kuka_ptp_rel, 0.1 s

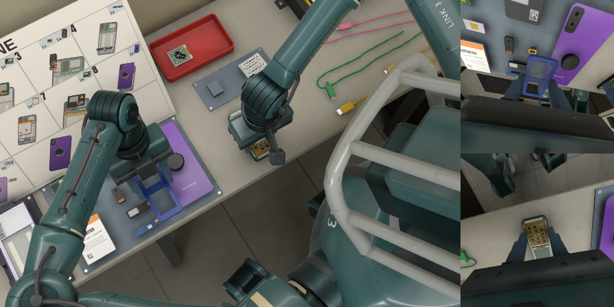R joints 112 13 -120 116 -80 59 107, 338 -23 23, 0 0 -100, 21 98 0, 42. L joints 95 42 -99 101 108 -97 48, 395 190 69, -34 6 -94, -19 -98 1, 49. Torso joints 264. Base. Camera 92 280 1059, 24 -22 -94, -68 -73 0

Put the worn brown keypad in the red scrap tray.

R: PTP_REL {A1 -0.04, A2 0.01, A3 0.01, A4 -0.05, A5 -0.01, A6 0.01, A7 -0.02}
R: GRIP(31.0)
L: GRIP(39.6)
